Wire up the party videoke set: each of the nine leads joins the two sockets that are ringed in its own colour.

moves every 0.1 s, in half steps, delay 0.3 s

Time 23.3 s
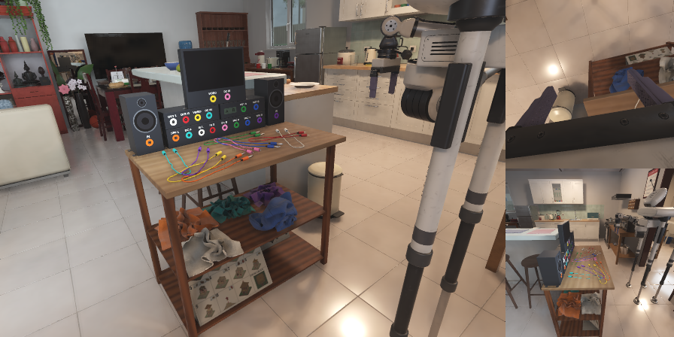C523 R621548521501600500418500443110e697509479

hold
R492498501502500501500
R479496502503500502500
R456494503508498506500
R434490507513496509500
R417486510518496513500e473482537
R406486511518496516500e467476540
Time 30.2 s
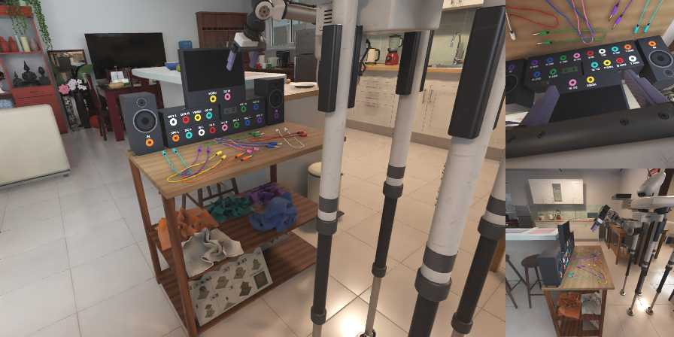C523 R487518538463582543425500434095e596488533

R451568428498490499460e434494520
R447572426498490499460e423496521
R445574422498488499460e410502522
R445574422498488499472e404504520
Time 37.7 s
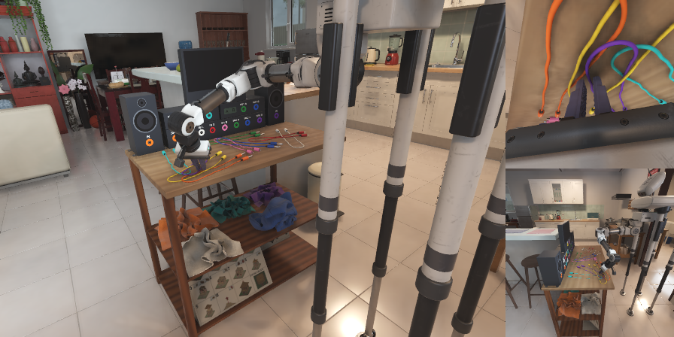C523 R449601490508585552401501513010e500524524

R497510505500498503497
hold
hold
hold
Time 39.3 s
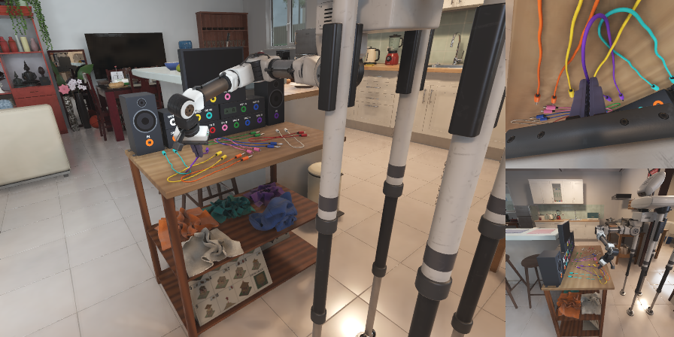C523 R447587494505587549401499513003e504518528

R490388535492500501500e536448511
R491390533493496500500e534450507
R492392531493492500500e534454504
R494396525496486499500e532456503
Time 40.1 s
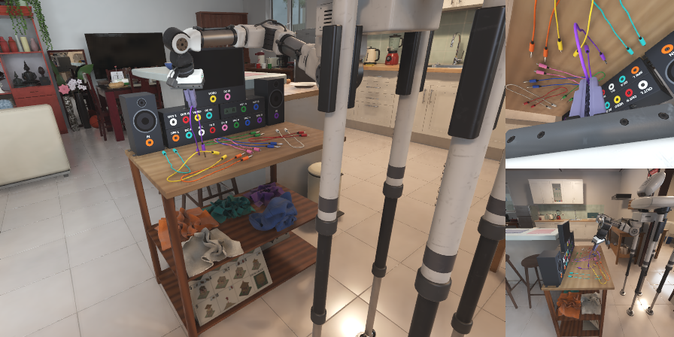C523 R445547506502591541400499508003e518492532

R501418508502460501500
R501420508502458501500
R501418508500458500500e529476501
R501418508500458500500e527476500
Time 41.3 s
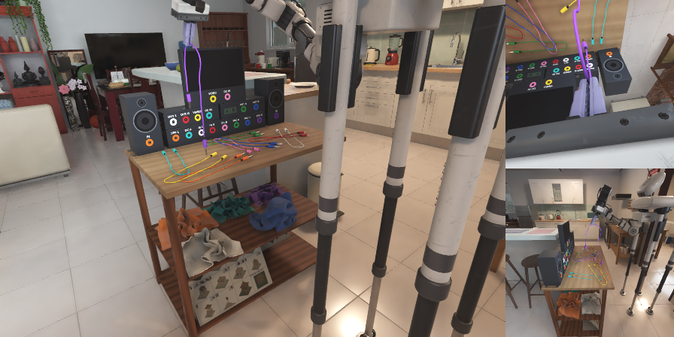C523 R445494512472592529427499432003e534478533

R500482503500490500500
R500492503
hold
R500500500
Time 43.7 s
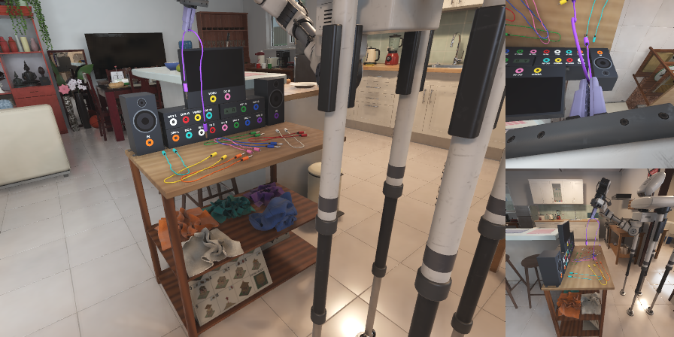C523 R445485513467591524439499421003e535476532

hold
hold
hold
hold
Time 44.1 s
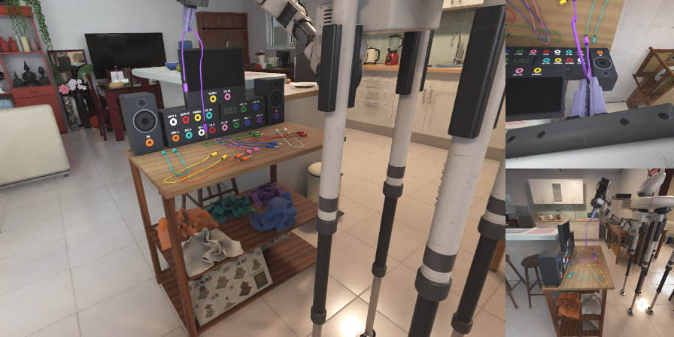C523 R445485513467591524439499421003e535476532

hold
hold
hold
hold
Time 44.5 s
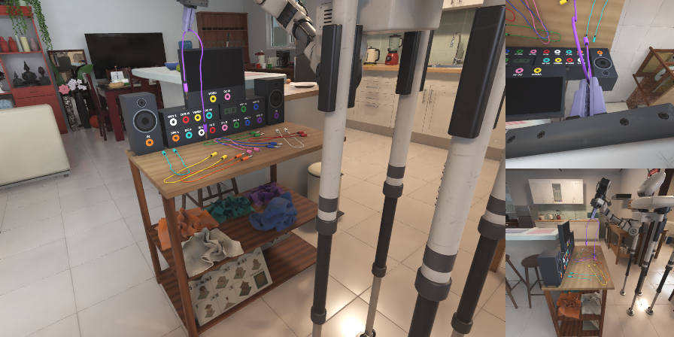C523 R445485513467591524439499421003e535476532

hold
hold
hold
R498500499
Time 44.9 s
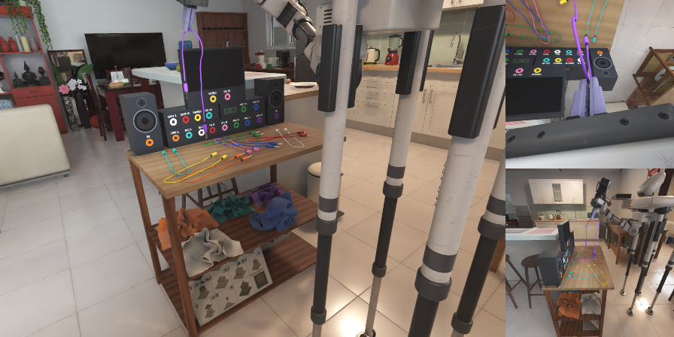C523 R445485513467591524439499421003e535476532

R492500501503500500500
R485500504
R471500506
R459498510
R441498514500498500500
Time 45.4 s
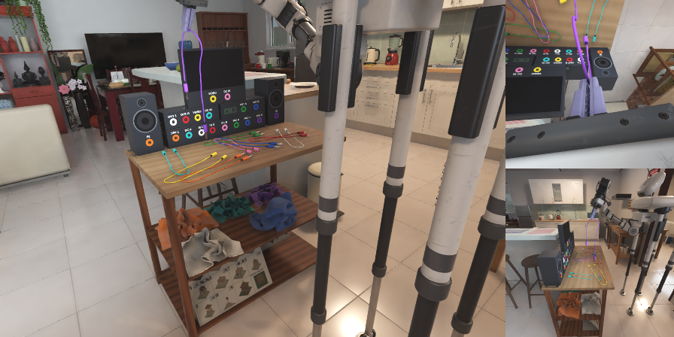C523 R444485514467591525439500421003e535476532

R428500518502496501500
R413502522502496501500
R404504525502496501500e432498461
R398510526502496501500e427502455
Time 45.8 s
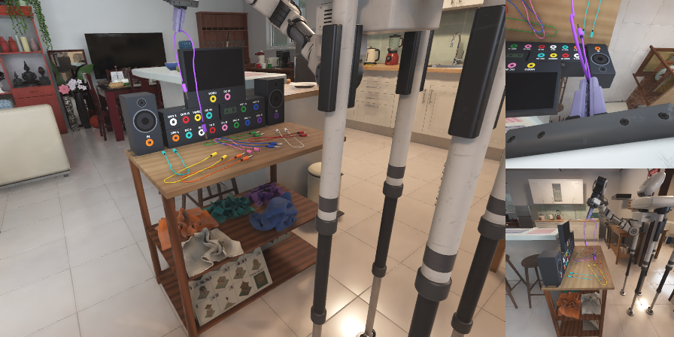C523 R435485516468592524440500420003e528476529

R399518524503496502500e428508453
R405530526502496504500e429518459
R414538524502496504500e436520462
R433548526502496501500
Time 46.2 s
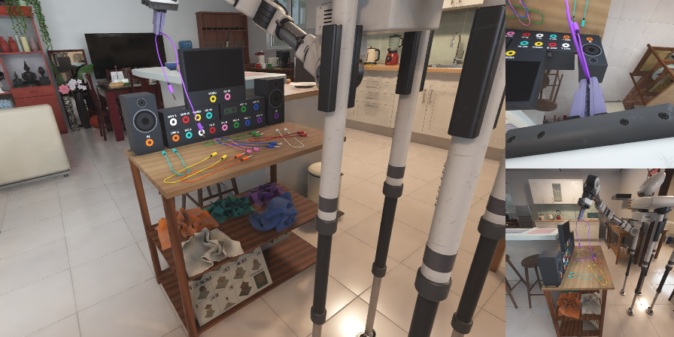C523 R416486521467592524442500418003e515476522

R454556523502496501500
R481564523500496500500
R504566525
R530564526498498499500
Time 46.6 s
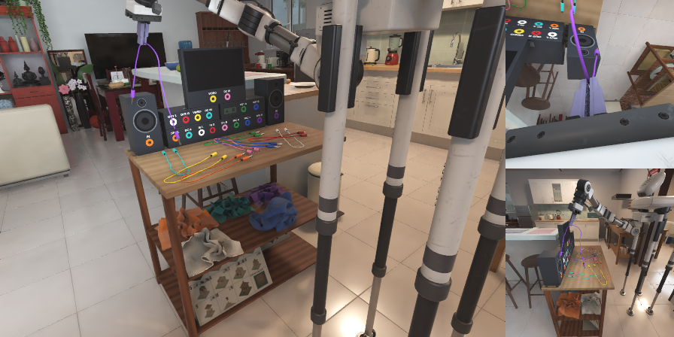C523 R400495525466591523444501417003e502480514

R549562528e558530563
R572562530497498498500e573530570
R587560530498500496500e587528567
R594560530496500495500e589532561
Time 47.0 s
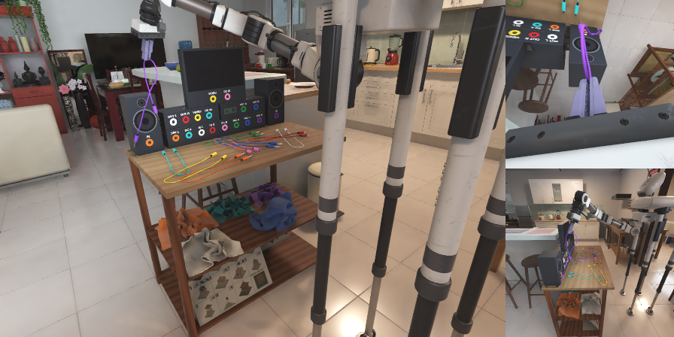C523 R402508530466591523446500416003e504487520

R594560530496500495500e589534554
R592564529496500495500e587538547
R591568528e589540541
R588570528498500496500e586542534
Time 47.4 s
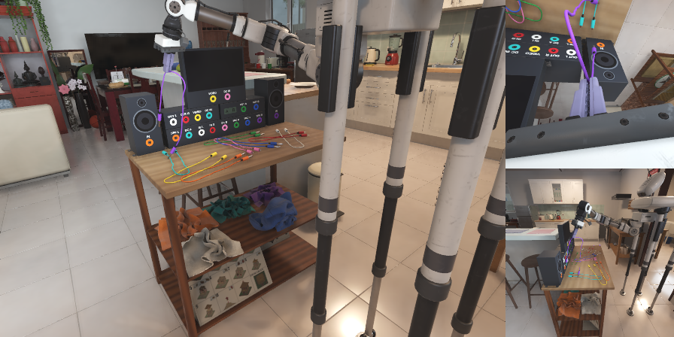C523 R419520536467592521446500416003e521493534

R585574529496500495500e583544528
R582578526e578544521
R579582524498500496500e579550517
R574582523498500496500e578546511
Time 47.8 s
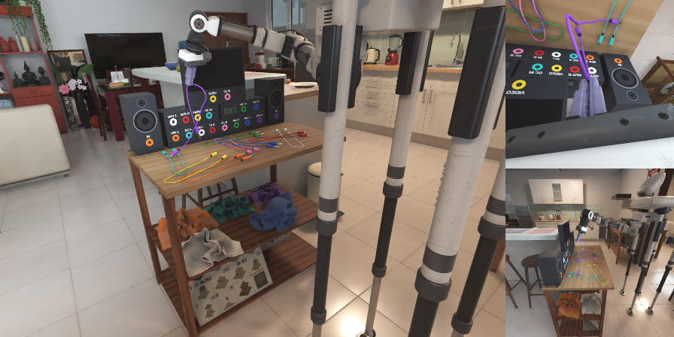C523 R437533542469593520446500416003e539502543

R573586525498500496500
R571586524498500496500
R571584524498500496500
R573582522498500496500e573542493
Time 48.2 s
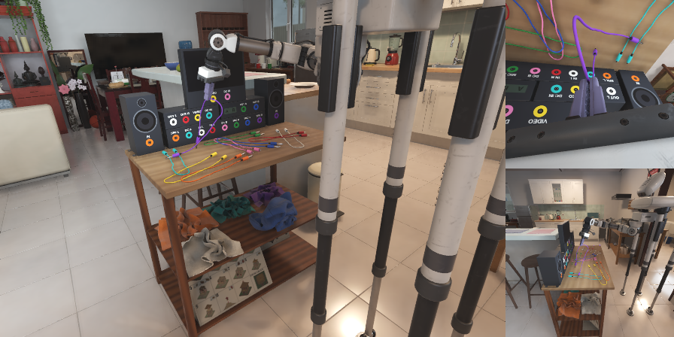C523 R453550547471594519446500416003e555511546

R571578524498500496500
R570576523498500496500
R568574522498500496500
R568570522498500496500e563536481
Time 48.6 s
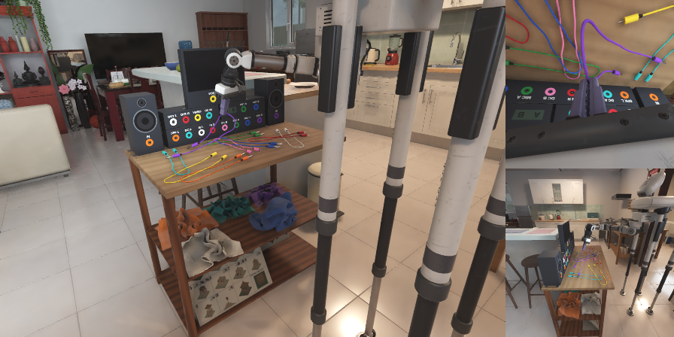C523 R467566551473595517446500416003e570521546

R568568522498500496500e561526480
R568564522
R565562519498500496500
R556556518
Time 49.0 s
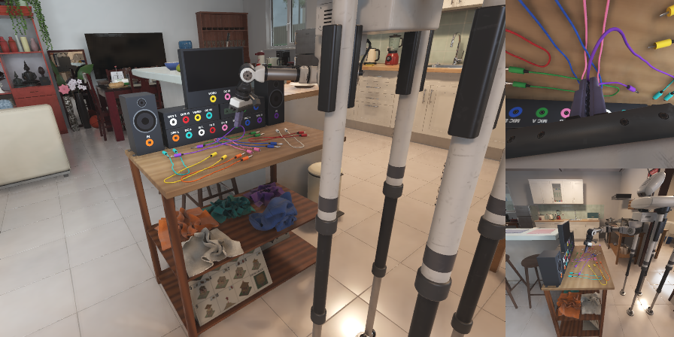C523 R481581556475596516446500416003e584529543

R548550515
R540540513498500499500
R532530510
R523520506
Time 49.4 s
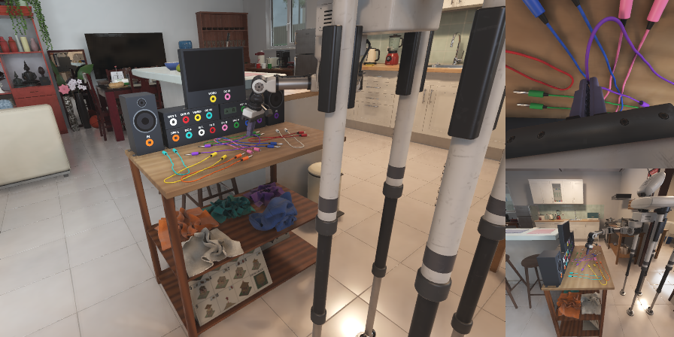C523 R493593559477596515446500416003e595535538

R515514503500500497500
hold
hold
hold
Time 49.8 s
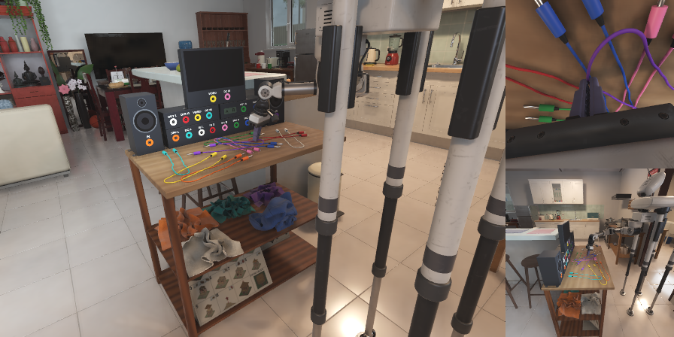C523 R498599561477596514446500416003e600538535

R500500500500500500523
hold
hold
hold
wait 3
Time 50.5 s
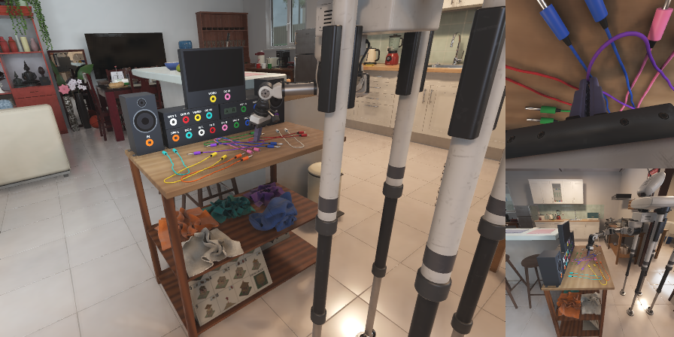C523 R499599561479597514446500416003e600538534

hold
R500498500
R500494500e504490501
R501488498
R498478496500498503500
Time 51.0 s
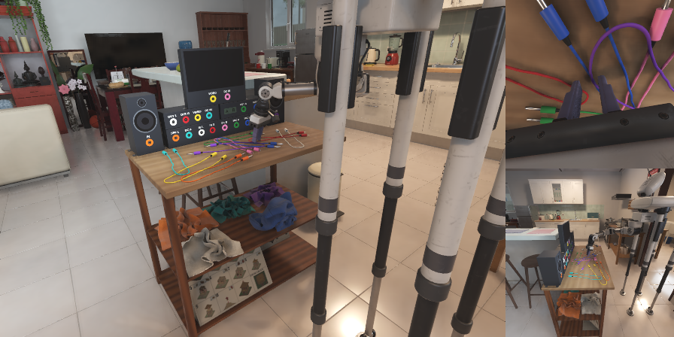C523 R499599561479597514446500416026e600538534

R491470496500494503500
R476460495502488504500
R460456494505482506500
R439460493505474511500
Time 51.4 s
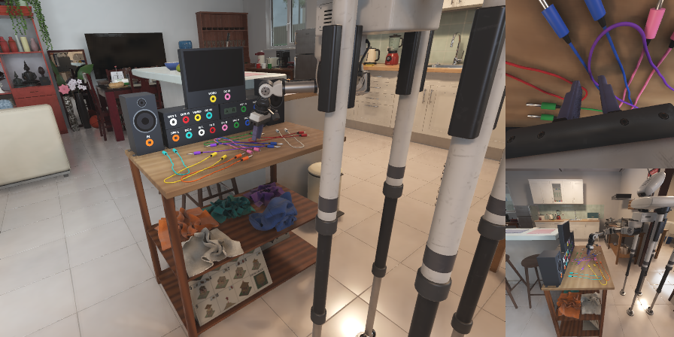C523 R499596561477596514447500415026e600537535

R421468493505470513500e459494520
R407478493505466513500
R398486491507462515500
R395498492504460515500
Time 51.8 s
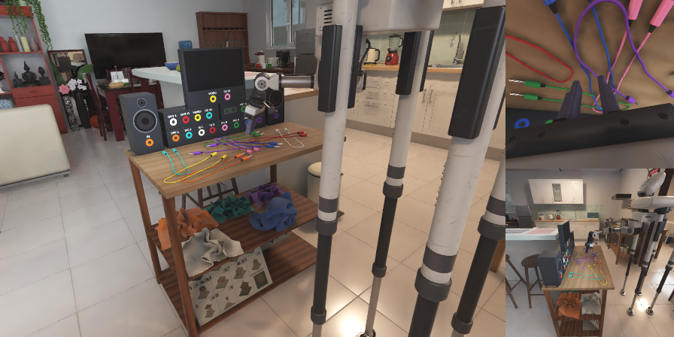C523 R490588560470595513460500408026e597535537

R401508494503462517500e439526513
R415518496503464517500e447524509
R429524496501468516500
R448528497501472513500
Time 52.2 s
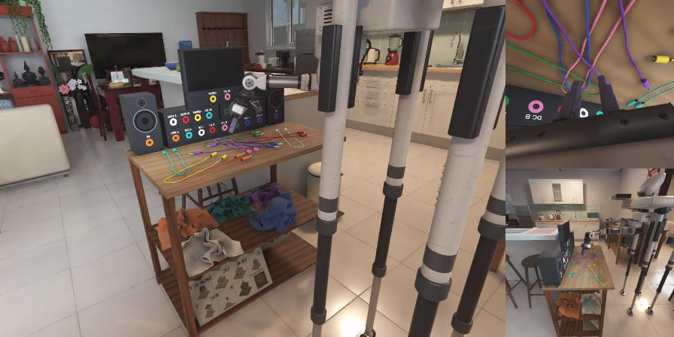C523 R472586558460591508482500402026e585536541

R464528499500478510500
R480522500500484507500
R490516500499490504500
R497508500
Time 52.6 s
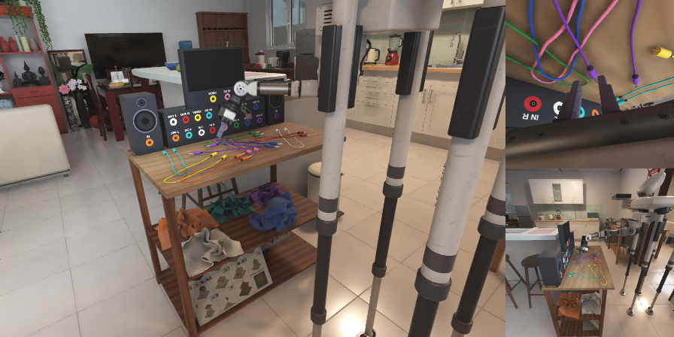C523 R456591558450586497507500400026e575542542

hold
hold
hold
R500500500
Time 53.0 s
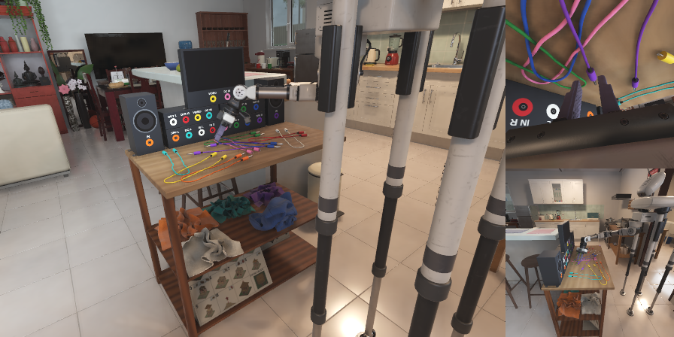C523 R454594558448585493513500401026e573545542

R497506498
R491512496500498500500
R485522494500494500500
R479526495500494500500
R479528495500496500500
R482526494
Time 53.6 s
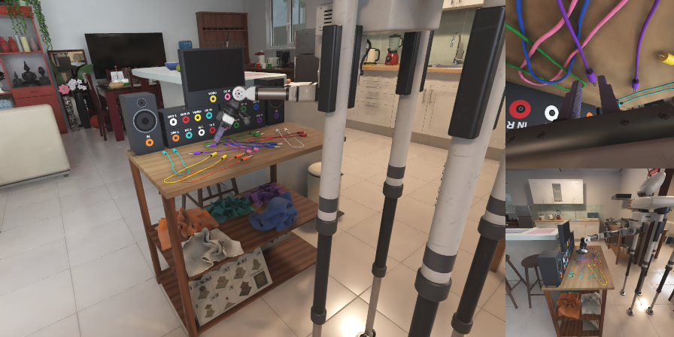C523 R453595557448585493514500401026e573546542

R490518497
R494510498
R497504500
hold
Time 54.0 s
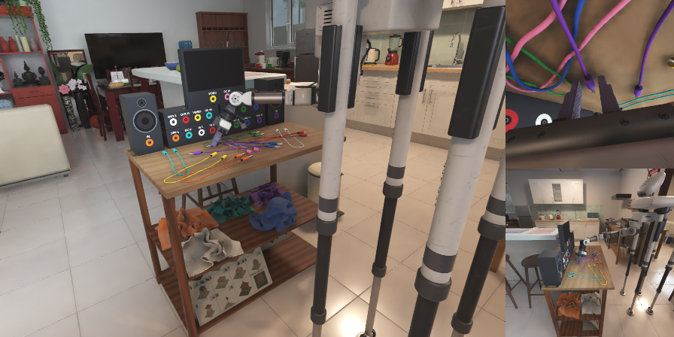C523 R449601556448585491516500401026e569549541

R498502499500498500474
hold
hold
hold
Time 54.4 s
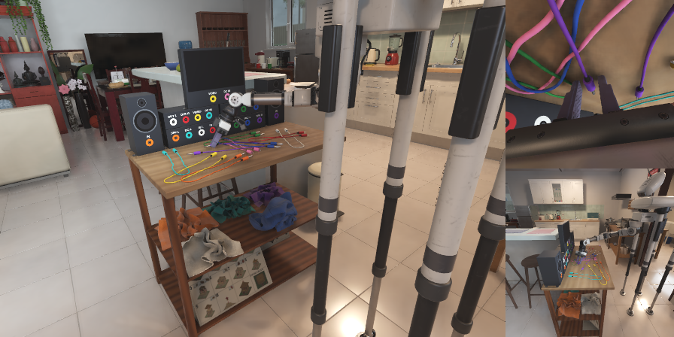C523 R449601556448585492516500401026e568549541

hold
hold
hold
hold
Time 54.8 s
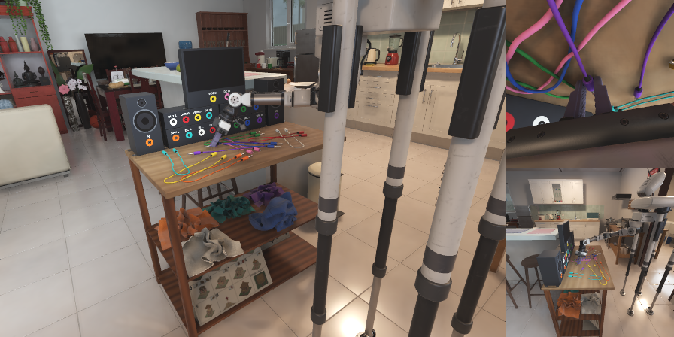C523 R449601556448585491517500401013e568549541

R500500503
R503496502e506492502
R509486504500504500500e512484504
R516472509500506500500
R526458516500510500500
R537450524499516502500
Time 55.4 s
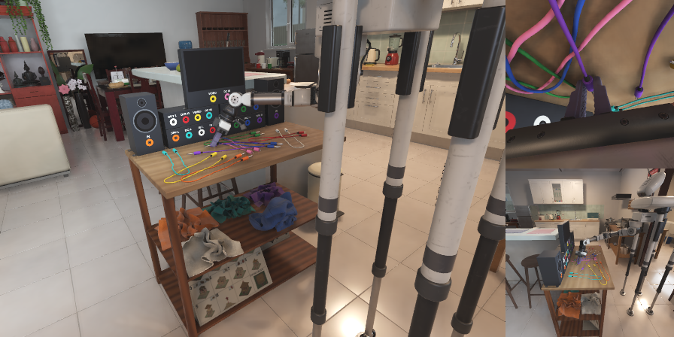C523 R449601556448585491517500401012e568549541

R552446534499522502500
R562450544500526500500
R571460556500530500500e559474493
R579474561500532500500
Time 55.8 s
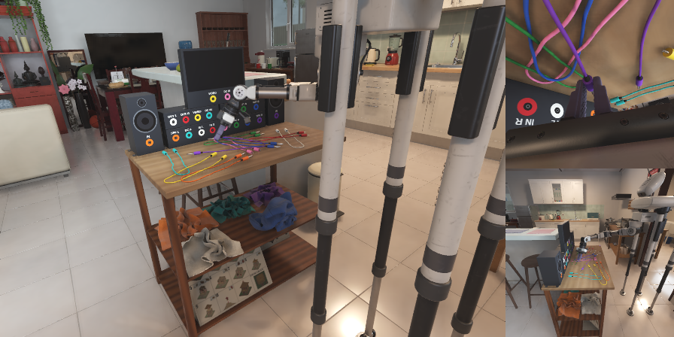C523 R455592560447585496508500400012e573545542

R586486566500534500500
R587496567500534500500
R588502570498534499500e554496480
R589504571498534499500e552494478
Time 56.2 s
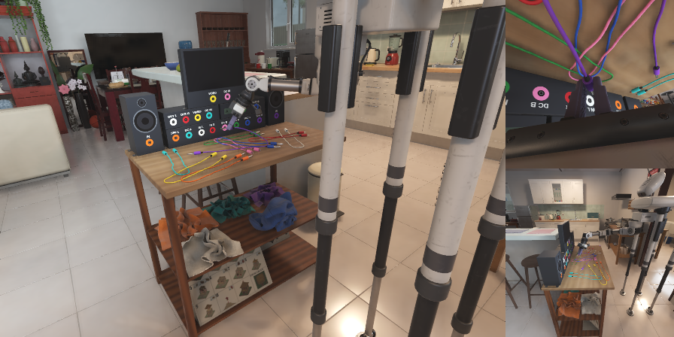C523 R470585571447584507487500401012e585541540

R589504571500534500500e548496478
R589504571501534498500e543500477
R589504571501534498500e536498481
R587504572500534500500e533498482
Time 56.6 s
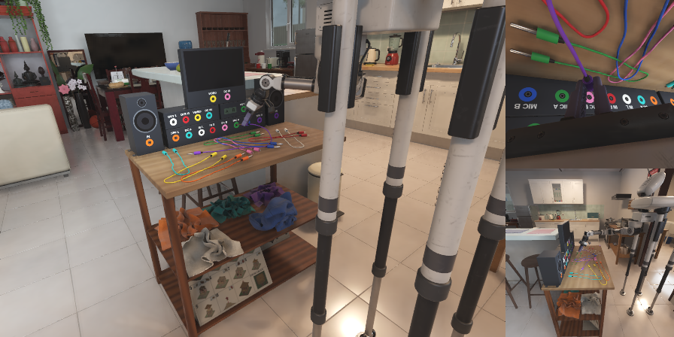C523 R488585585450585519464499407012e597541535

R579508569500534500500e525498486
R567512568500534500500e514502490
R549518559500532500500e501504498
R530522554500532500500
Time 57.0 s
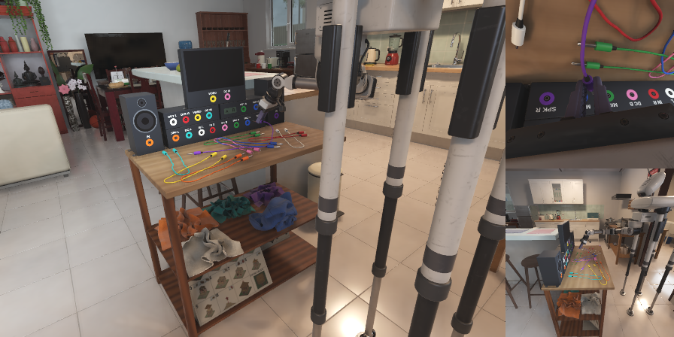C523 R505586599456585530443499418012e605541531

R513524544501528498500
R498524533501524498500
R492520521502516501500
R491516513502512501500
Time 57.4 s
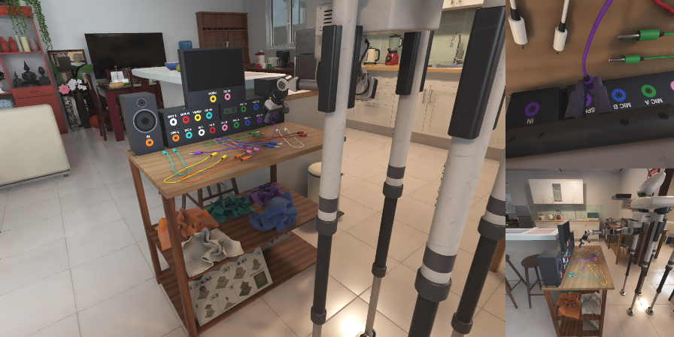C523 R514590611464585539425499433012e606541531

R494508508
hold
hold
R500500500
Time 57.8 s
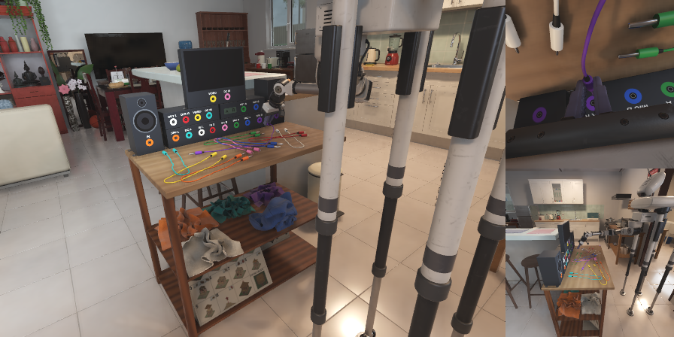C523 R513594615469585543419500442012e601543532

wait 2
R499498509502500501500
R494494518503500502500
R490492527505500503500
R487494532507500505500
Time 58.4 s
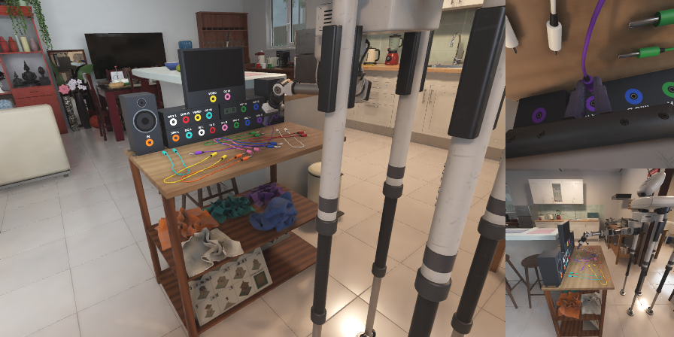C523 R513594616469585543418500442012e601543533

R485496531
R486498527e479492512
R484498523502500501500
R485500524
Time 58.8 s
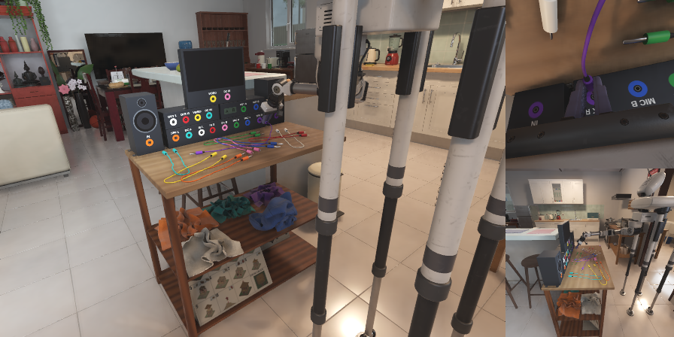C523 R511593621467582546418500442012e598544534

R484498526
R483500527503502500500
R484500526504502501500
R484500526505502503500
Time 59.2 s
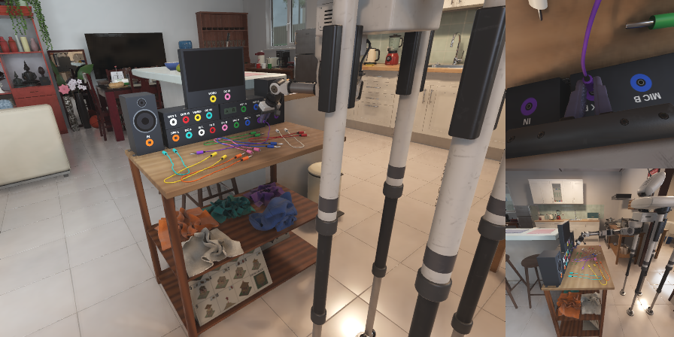C523 R508592625466582546419500442012e594543536

R487500522505500503500
R487500522507500505500
hold
hold
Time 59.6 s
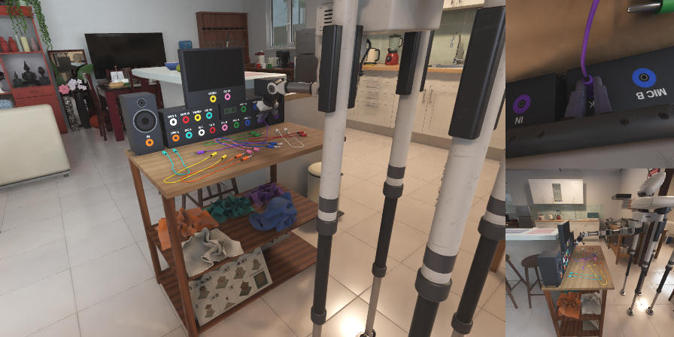C523 R506592628467582547418500442012e590543538

R485500528509502504500
R480500535511502505500
hold
hold
R498508503500500500500
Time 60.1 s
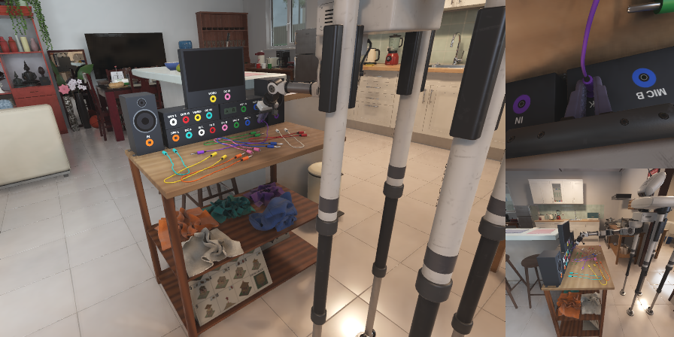C523 R506592628467582547418500442012e589543538

hold
hold
hold
hold
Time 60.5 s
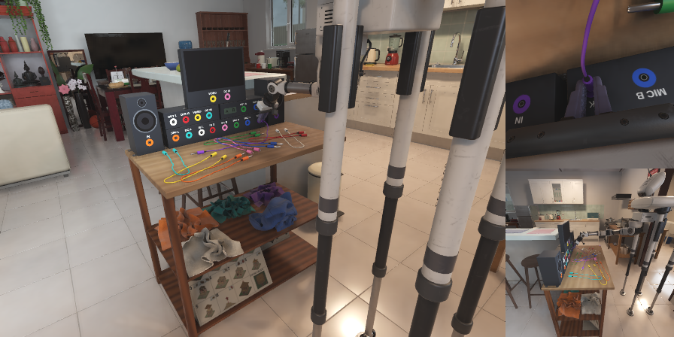C523 R506592628467582547419500442012e590543538

hold
R498508503
hold
R498508503500500500514
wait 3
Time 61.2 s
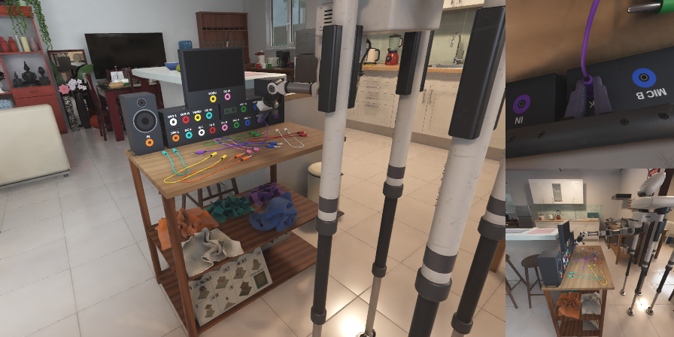C523 R506592628466582547419500442012e590543538

hold
R495502497
R497496493
R508486486498496499500
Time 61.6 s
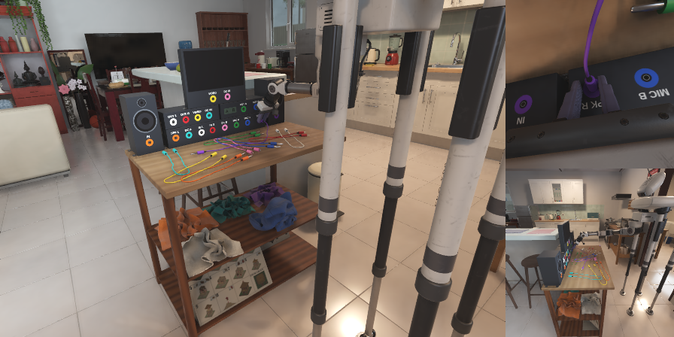C523 R506593629467582547418500442026e590543538

R516476477498494499500
R517470463500488500500
R512468449500482500500e547486482
R502472435498476499500
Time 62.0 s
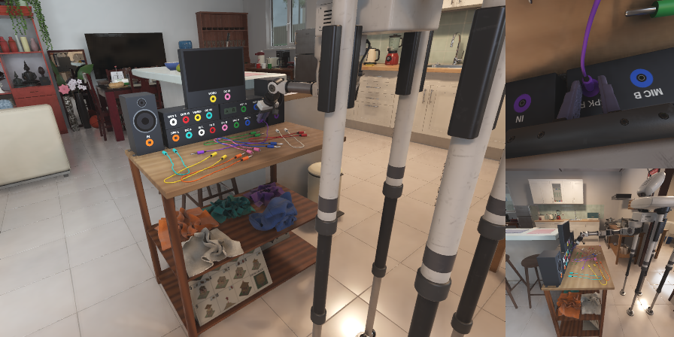C523 R507591627466582546419500441026e591543537

R489476426498472499500
R467488420498468499500
R450494415498464499500e509502494
R437502413498464499500e496502502
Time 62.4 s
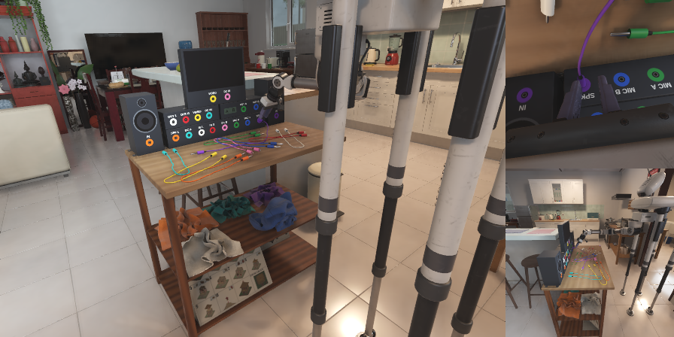C523 R508585616461582541428500431026e599541534

R431504414498464499500e488502506
R425506412498464499500e479508509
R427504413498466499500e475506511
R427504413498466499500e471504513
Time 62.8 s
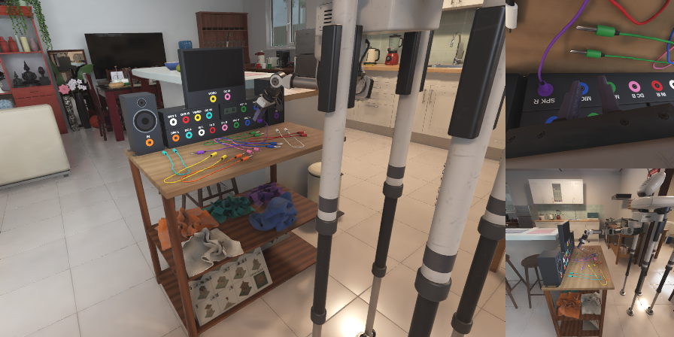C523 R498584599453583531446501416026e602541532

R428504414498464499500e467502516
R427504413498464499500e461502517
R427504413498466499500e456504517
R425504412498466499500e453502518
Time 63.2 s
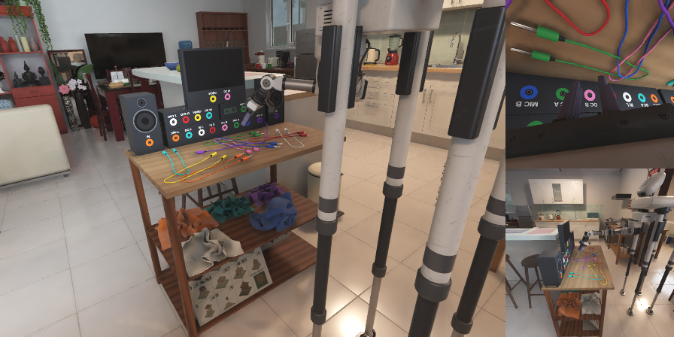C523 R484584581448583518468500405026e598542535

R427506413498464499500e447500519
R426504415500464500500
R426504415500466500500
R428508419500466500500
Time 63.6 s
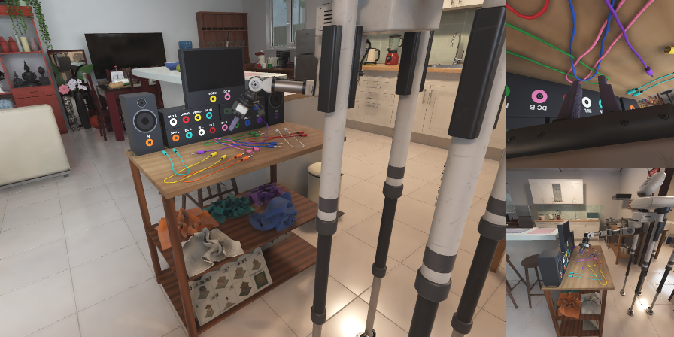C523 R469585564446584504493500400026e589543538

R433514425501466498500e432502513
R440520435501466498500e437502509
R448524448500470500500e442506505
R461526462498474499500
